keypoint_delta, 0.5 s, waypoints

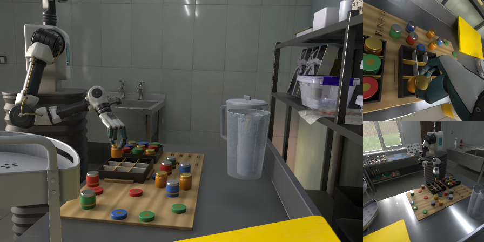R -261 339 1265, 0 100 0, 80 0 -60, 34, tips 15 22 124, 24 70 125, 6 71 125, -10 43 56, -22 41 51. Base. Camera 1253, 1 18 98, 100 -3 0

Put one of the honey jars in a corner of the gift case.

R502527501511500491488500508t501521495i499490498m500490497r500500500l501499501 B500500500
